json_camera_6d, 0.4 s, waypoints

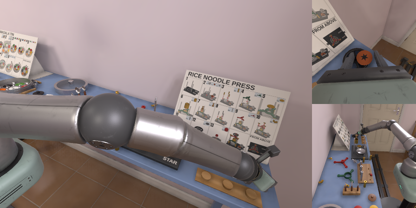R 380 252 552, 71 40 58, 35 52 -78, 60. Base. Camera 490, 9 -85 -51
{"arm": {"position": [0.380, 0.252, 0.552], "rotation": [0.611, -0.758, -0.229, 0.350, 0.518, -0.780], "gripper": 0.060}, "base": [0.000, 0.000, 0.000]}

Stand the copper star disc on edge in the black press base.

{"arm": {"position": [0.381, 0.243, 0.547], "rotation": [0.611, -0.758, -0.229, 0.350, 0.518, -0.780], "gripper": 0.039}, "base": [0.000, 0.000, 0.000]}
